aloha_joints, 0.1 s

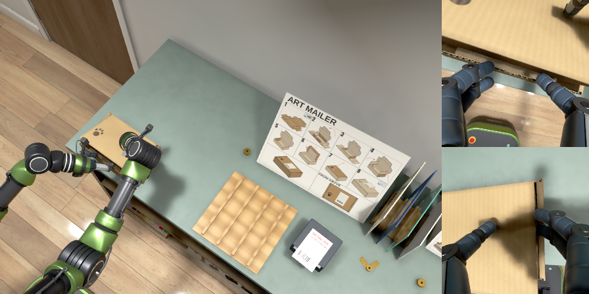R joints -8 37 67 48 -80 97, 731 -26 893, 27 18 -95, -1 -98 -19, 51, tips 0 -35 145, 12 32 147, -12 35 146. L joints -13 8 106 33 -68 104, 621 57 882, 54 -1 -84, 18 -97 13, 55, tips 0 37 145, 12 -35 147, -12 -36 147. Torso joints 583. Base. Camera 367 -623 2207, 36 26 -90, 57 -82 0
[-0.224, 0.134, 1.851, 0.573, -1.182, 1.815, 0.44, 0.000, 0.037, 0.145, 0.012, -0.035, 0.147, -0.012, -0.036, 0.147, -0.144, 0.637, 1.176, 0.835, -1.401, 1.688, 0.41, 0.000, -0.035, 0.145, 0.012, 0.032, 0.147, -0.012, 0.035, 0.146, 0.583, 0.000, 0.000, 0.000]

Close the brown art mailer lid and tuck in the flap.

[-0.225, 0.128, 1.862, 0.570, -1.177, 1.826, 0.44, 0.000, 0.038, 0.145, 0.012, -0.035, 0.147, -0.012, -0.036, 0.147, -0.149, 0.636, 1.164, 0.825, -1.402, 1.683, 0.41, 0.000, -0.035, 0.146, 0.012, 0.031, 0.147, -0.012, 0.036, 0.146, 0.582, 0.000, 0.000, 0.000]
